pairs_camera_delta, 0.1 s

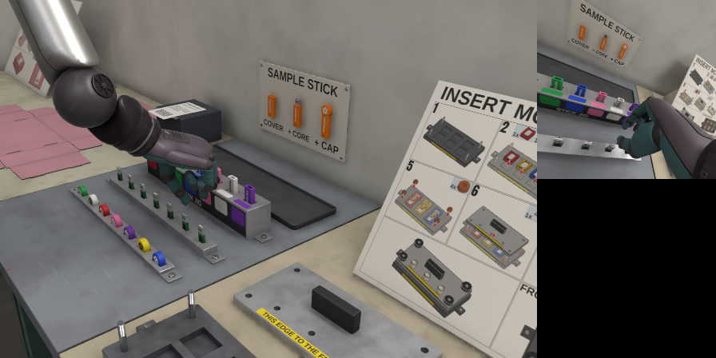R -116 24 823, 7 81 59, 92 -28 27, 5, tips 15 32 124, 16 61 126, 6 44 75, -10 40 66, -22 39 59. Base. Camera 447, 1 -91 -42

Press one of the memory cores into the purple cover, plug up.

position x=+11 y=+26 z=-22 rotation rx=-8.0 ry=-8.7 rz=-2.8 grip=-1 thumb thumb_x=+0 thumb_y=+0 thumb_z=+0 index index_x=+0 index_y=+0 index_z=+0 middle middle_x=+0 middle_y=+0 middle_z=+0 ring ring_x=+0 ring_y=+0 ring_z=+1 little little_x=+0 little_y=+0 little_z=+0 | base forward=+0 left=+0 turn_left=+0.0
